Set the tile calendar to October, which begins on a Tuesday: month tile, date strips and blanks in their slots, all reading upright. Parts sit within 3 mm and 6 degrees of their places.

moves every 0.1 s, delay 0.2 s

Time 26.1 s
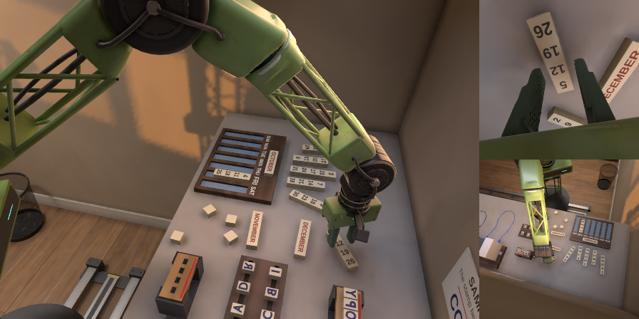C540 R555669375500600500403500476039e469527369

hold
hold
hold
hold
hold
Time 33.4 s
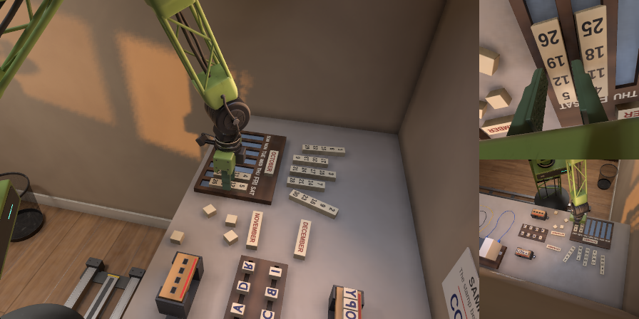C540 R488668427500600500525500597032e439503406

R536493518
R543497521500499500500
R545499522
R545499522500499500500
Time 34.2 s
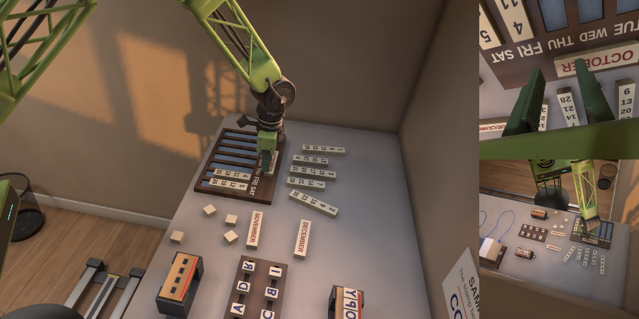C540 R520664442499600499522501597039e450516412

R545505522
R544509522501499500500
R541511520501499500500
R531512515
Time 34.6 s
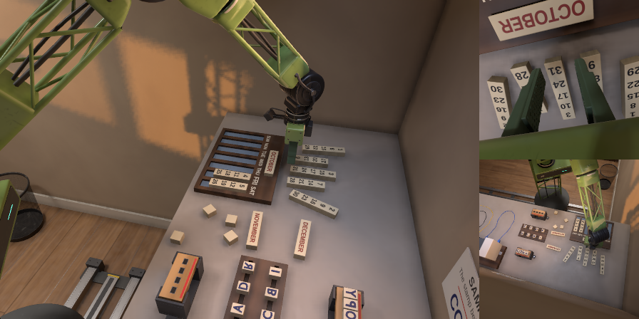C540 R537665450500600499521501598039e457526415

R519510510500499499500
R509506504
hold
hold
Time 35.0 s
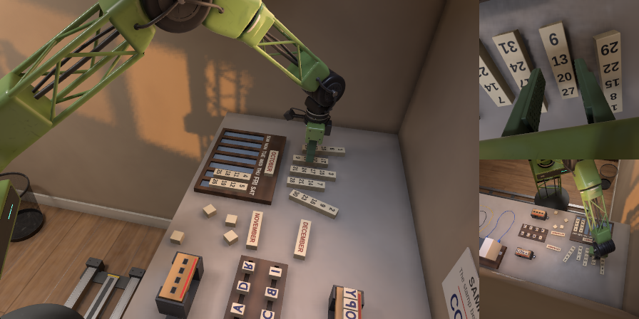C540 R551669456499600500520501598039e465539419

hold
hold
hold
R502500499500501500500 B500499502
R503500497 B499497504
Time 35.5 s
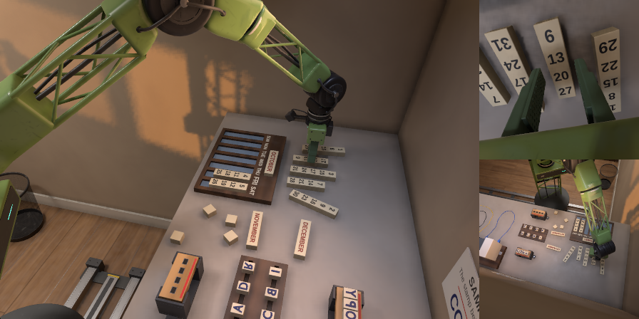C540 R551670457500600500520500598039e465540419

R505500496500501500500 B497496505
R506499495500501500500 B496495506
R508500495500502500500 B497493508
R509500493500502500500 B496492509
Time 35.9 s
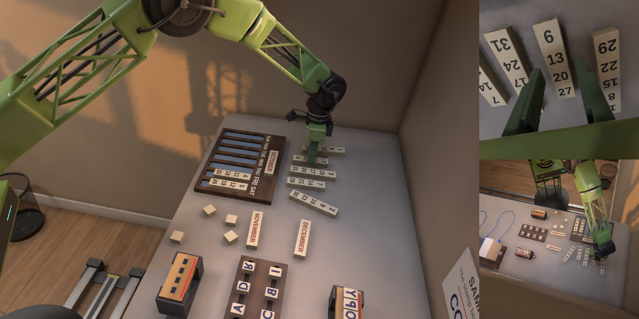C540 R551670457500600500520500598039e465540418

R510500492500502500500 B494492510
R511499492500502500500 B494491511
R513501492500502500500 B494490513
R514501490500503500500 B493489514
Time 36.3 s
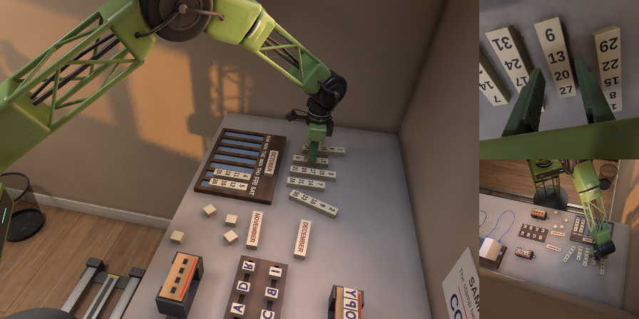C540 R551669456500600500520500598039e464542417

R514500489500503500500 B493488515
R516501488500503500500 B492488515
R516500489500503499500 B491488516
R517499489500503499500 B491487517
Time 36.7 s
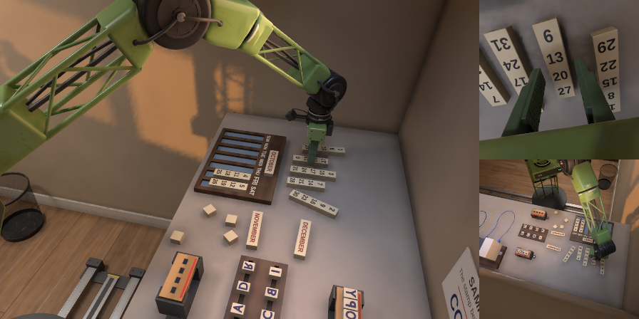C540 R552670456499600500520501598039e463546414

R519500487500504500500 B490486517
R519501486500504500500 B490486517
R519500487500503500500 B490486517
R520500487500503500500 B489487518
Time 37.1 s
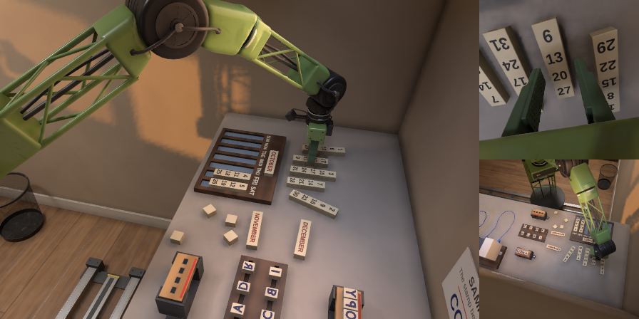C540 R552670457500600500520501598039e462549413

R520500487500504500500 B489487518
R520499487500504500500 B489487518
R520502487500503500500 B489487517
R519499487500503499500 B490488517
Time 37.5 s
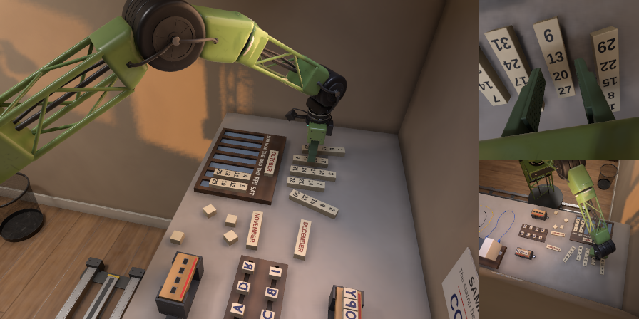C540 R552669457500600500520500598039e461553410

R520500487500504500500 B490488517
R518501488500503500500 B489489516
R518501488500503500500 B489490515
R517498489500503500500 B491490514
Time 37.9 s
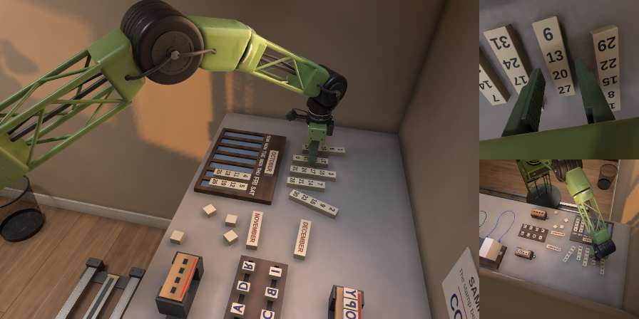C540 R552670457500600499520501598039e459558407

R517502490500503500500 B491490514
R515501490 B491492513
R513499492500502499500 B492492512
R513500492500502500500 B493493510
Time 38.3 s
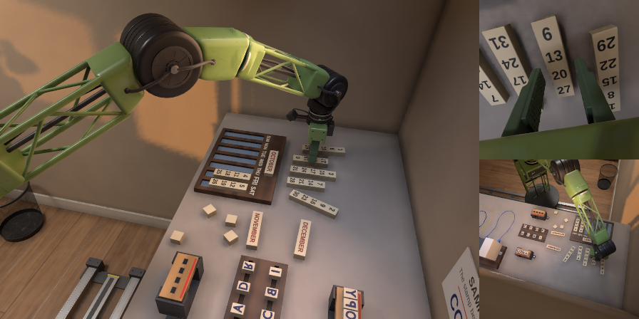C540 R551670457499600499520501598039e458565404

R512500493500502500500 B494494509
R509500494500502500500 B495495508
R508502495 B495496506
R506500496 B496497505
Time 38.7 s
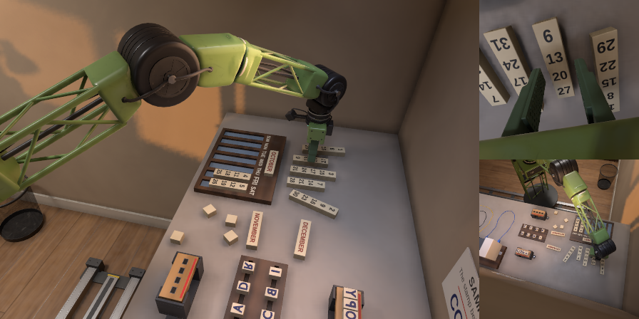C540 R551669457500600500520501598039e457567403

R504499497500501500500 B498498503
R502500499 B499499502
R501500500
hold
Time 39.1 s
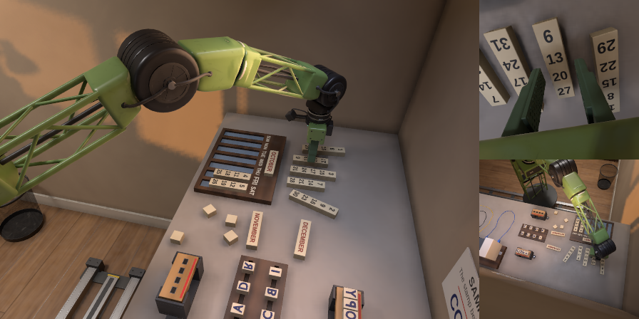C540 R551670457500600499520501598039e457569402

hold
hold
R499504499
R499508497
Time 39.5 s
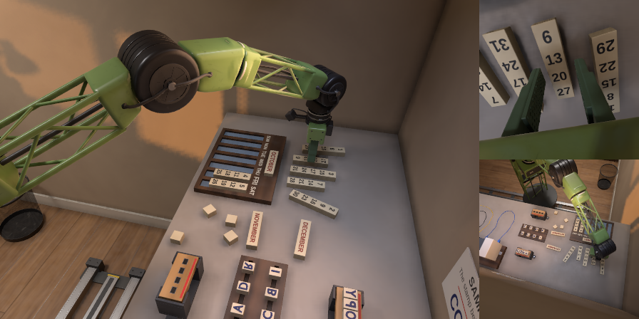C540 R551670457500600499520501598039e457570403

R500509498
R500509499
R500508500
R500505500
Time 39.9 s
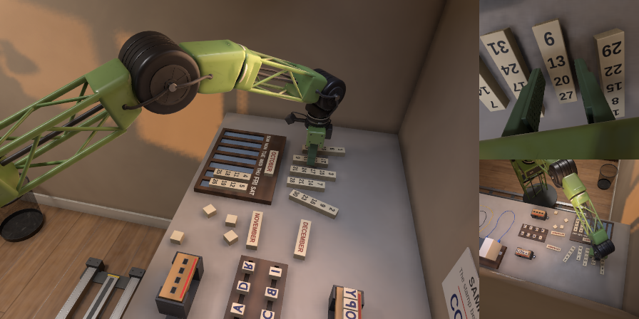C540 R551673456500600499520501598039e457570402

R500502500
R500501500501500500476
hold
hold
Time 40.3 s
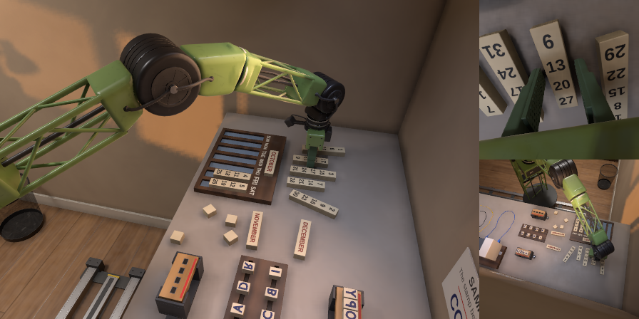C540 R551675456500600500520500598036e458571402

hold
hold
hold
R500490500499500499500
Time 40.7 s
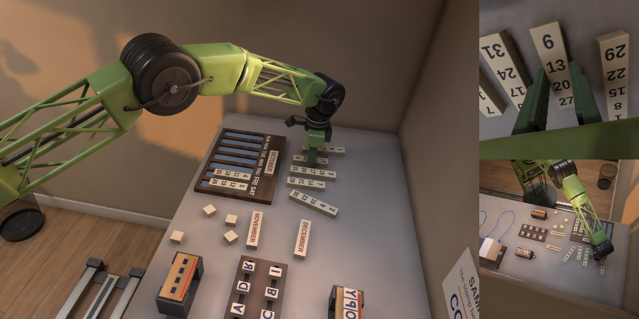C540 R551675456500600500520500598026e458571402

R499481500499499499500
R496476502500494499500
R492479505500487500500
R485482509500476500500
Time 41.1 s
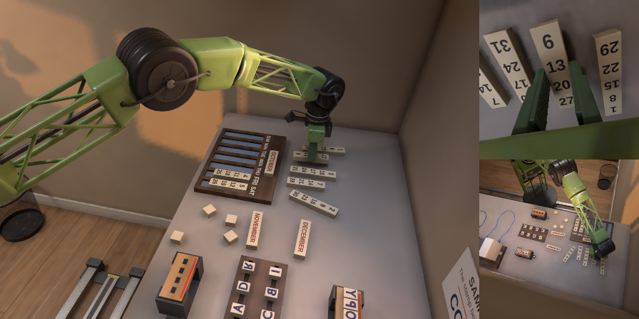C540 R551668457501600500517500599026e456567402

R478486513500465500500
R474491515499459501500
R474496516499457501500
R473499516500456500500
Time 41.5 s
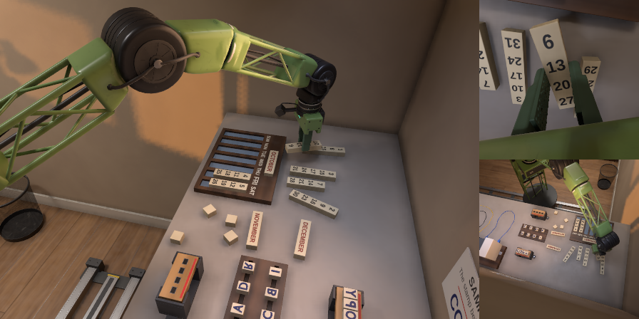C540 R544663461501600500478500598026e452560404

R473500515500456500500
R473500515499457500500
R473500516499457501500
R473499516500456501500
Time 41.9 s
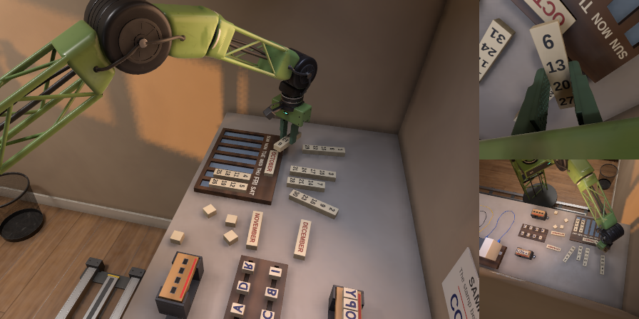C540 R532662468501600500424501564026e445553408

R474500515500456500500
R473500515500456500500
R473500516500456500500
R473500516499456501500
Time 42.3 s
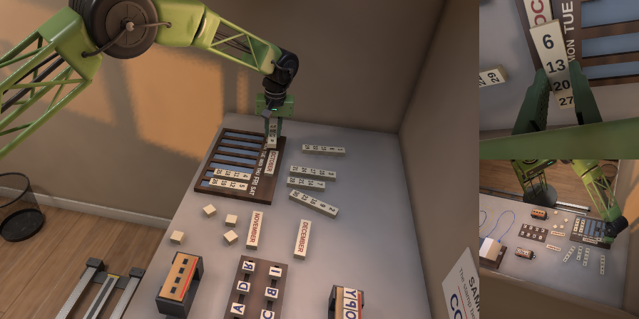C540 R520662476501600500400501497026e437546413

R473500516499457501500
R473501515500457500500
R473504515500456500500
R474505515500457500500
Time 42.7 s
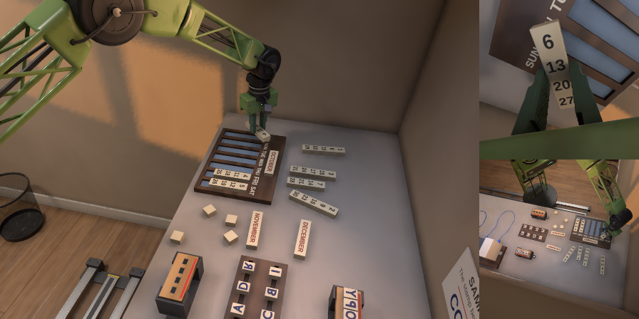C540 R508663483501600499422500437026e431542418

R476509514500460501500
R482509510500470501500
R489508507500482500500
R495508503500492500500
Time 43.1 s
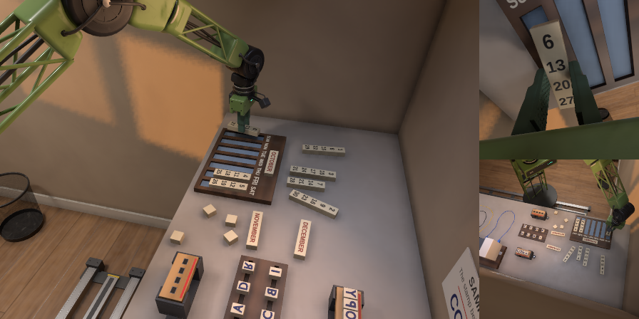C540 R498666488500600500468500405026e426541422

R498507501500497500500
R500505500
R500502500
hold
